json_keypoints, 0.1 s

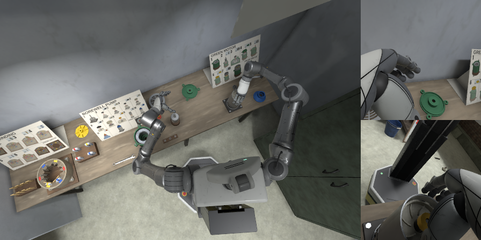R 612 -245 172, 1 1 -100, -91 42 0, 104, tips 8 -15 130, 25 117 132, 7 118 132, -11 118 128. L 556 240 290, 19 -74 -64, -97 -26 1, 104, tips 8 15 130, 25 -117 132, 7 -117 133, -12 -118 128. Base. Camera 97 202 1436, 28 -1 -96, -7 -100 -1
{"right": {"points": [610.8, -246.6, 291.6, 668.1, -271.3, 171.9, 555.7, -219.6, 171.4], "thumb": [8.1, -15.5, 130.4], "index": [24.6, 117.5, 131.8], "middle": [6.8, 117.8, 132.3], "ring": [-11.5, 118.4, 128.5]}, "left": {"points": [532.6, 329.0, 367.6, 496.0, 224.3, 290.7, 615.6, 255.9, 290.1], "thumb": [8.2, 14.8, 130.4], "index": [25.3, -117.3, 131.7], "middle": [6.8, -117.3, 132.7], "ring": [-11.7, -117.9, 128.4]}, "base": [0.0, 0.0, 0.000]}

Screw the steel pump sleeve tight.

{"right": {"points": [615.8, -243.0, 291.6, 678.0, -239.0, 172.0, 554.9, -248.2, 171.3], "thumb": [8.1, -14.7, 129.9], "index": [25.2, 117.9, 132.2], "ring": [-11.5, 117.6, 129.3]}, "left": {"points": [532.6, 329.8, 367.4, 496.0, 225.0, 290.6, 615.5, 256.6, 289.9], "thumb": [8.3, 15.2, 129.7], "index": [25.3, -117.6, 131.6], "ring": [-11.7, -117.3, 128.9]}}
